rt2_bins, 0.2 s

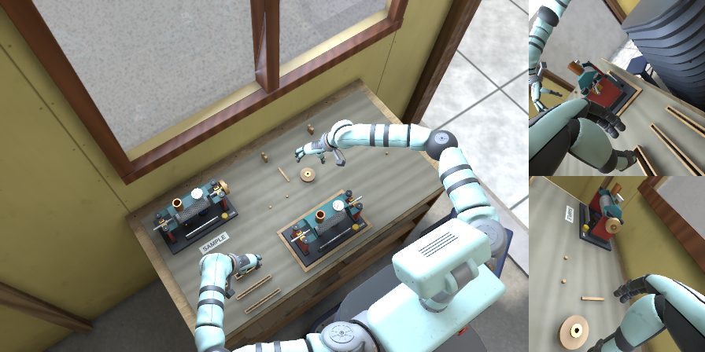R 615 -100 146, -1 0 -100, 69 73 0, 74, tips 12 -4 105, 20 82 105, 5 83 106. L 415 288 134, 0 0 -100, 4 100 0, 28, tips 13 -19 105, 20 -60 106, 5 -60 105. Base. Camera 50 435 1609, 37 -22 -90, -56 -83 -3

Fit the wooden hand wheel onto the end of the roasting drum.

0 130 128 104 128 127 79 22 128 128 128 128 128 128 128 128 128 128 128 128 128 128 128 165 128 128 128 128 128 128 128 128 128 128 128 128
